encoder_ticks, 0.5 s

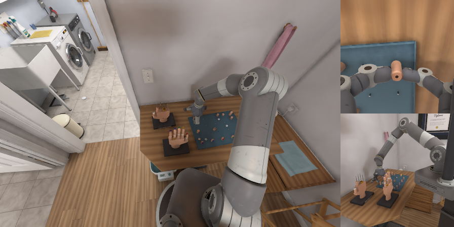R joints 1 53 26 98 -47 42 11, 602 191 41, 3 2 -100, 91 41 3, 11, tips 0 -19 156, 30 108 171, 0 15 158, -30 111 168. Torso joints 859. Base. Head 20 54. Camera 9 182 879, 55 20 -81, 34 -94 0
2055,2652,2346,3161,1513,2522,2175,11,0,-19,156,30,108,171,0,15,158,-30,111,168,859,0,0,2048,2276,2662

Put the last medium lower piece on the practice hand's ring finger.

2036,2555,2388,3172,1550,2618,2148,0,0,-18,157,30,105,172,0,12,158,-30,98,175,859,0,0,2048,2276,2662
